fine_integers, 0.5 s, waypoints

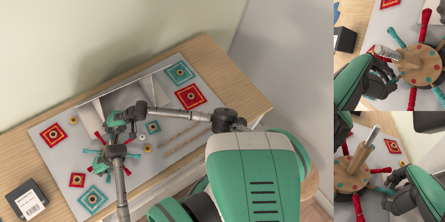R 546 106 878, 3 1 -100, 63 77 3, 30, tips 14 24 124, 24 69 126, 5 69 126, -10 40 66, -21 39 59. L 417 216 859, -25 -17 -95, -61 -74 29, 6, tips 17 -34 124, 24 -56 125, 3 -56 125, -10 -43 56, -22 -42 51. Base. Camera -45 374 2261, 35 -33 -88, -57 -82 8
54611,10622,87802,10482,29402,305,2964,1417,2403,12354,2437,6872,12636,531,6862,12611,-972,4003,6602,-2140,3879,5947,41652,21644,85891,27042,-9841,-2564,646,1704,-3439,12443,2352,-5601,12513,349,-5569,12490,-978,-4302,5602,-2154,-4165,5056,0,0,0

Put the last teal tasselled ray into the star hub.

55001,11534,86731,8539,30042,1034,2839,1465,2265,12455,2325,6561,12523,588,6663,12548,-974,4006,6621,-2108,3865,5933,41748,21688,85883,27062,-9800,-2560,0,2000,-7139,10543,1982,-3580,11511,532,-3850,11479,-991,-4318,5593,-2117,-4169,5041,-11,-9,-2
